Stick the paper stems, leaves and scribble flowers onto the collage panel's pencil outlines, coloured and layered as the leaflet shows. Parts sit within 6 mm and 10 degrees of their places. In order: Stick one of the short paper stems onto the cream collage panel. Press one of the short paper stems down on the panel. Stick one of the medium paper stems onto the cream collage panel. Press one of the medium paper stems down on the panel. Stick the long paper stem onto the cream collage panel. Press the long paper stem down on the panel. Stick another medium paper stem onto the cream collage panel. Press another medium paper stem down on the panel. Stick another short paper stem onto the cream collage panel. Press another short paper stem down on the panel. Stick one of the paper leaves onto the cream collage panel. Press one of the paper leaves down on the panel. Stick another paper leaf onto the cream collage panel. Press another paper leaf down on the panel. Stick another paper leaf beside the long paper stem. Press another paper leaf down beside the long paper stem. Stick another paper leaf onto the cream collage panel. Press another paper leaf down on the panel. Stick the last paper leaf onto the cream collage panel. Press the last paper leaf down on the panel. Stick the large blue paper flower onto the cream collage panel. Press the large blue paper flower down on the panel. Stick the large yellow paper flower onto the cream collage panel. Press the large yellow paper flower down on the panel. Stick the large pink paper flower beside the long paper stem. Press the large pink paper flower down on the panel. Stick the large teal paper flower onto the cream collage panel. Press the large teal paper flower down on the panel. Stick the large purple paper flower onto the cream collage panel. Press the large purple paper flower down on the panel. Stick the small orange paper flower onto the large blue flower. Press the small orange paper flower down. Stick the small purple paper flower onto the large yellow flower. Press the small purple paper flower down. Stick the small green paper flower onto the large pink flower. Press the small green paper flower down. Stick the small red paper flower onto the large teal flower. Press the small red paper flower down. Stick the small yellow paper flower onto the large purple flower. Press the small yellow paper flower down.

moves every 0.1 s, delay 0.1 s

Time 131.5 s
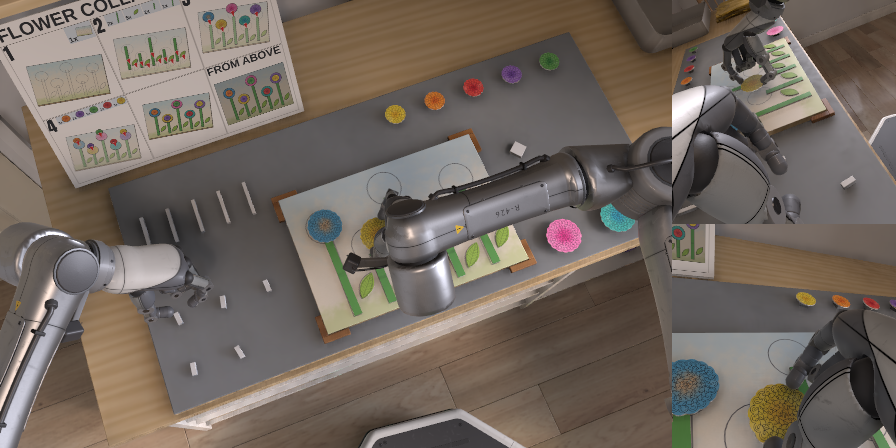C571 R514756329473596507524499597028t514519623i517581623m507547572r489546563e604699331 L444732295512596474409500459009t517467622i518431624m507453580r489457571e405684215

R497512496499499500500
R501509498
R501504499
hold
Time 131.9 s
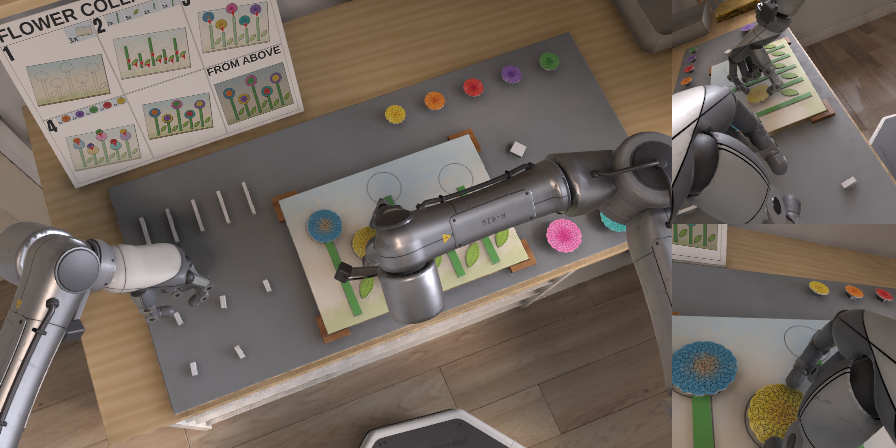C571 R512760328473596506523500597028t514519623i517581623m507547572r489546563e600703330 L445732295512596474409500459009t517467622i518431624m507453580r489457571e405684215

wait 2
R501500500t500502500i500498500
Rt500499500i500500501
R501499500t500499501i500501500
R501496499
R501492499i500502500
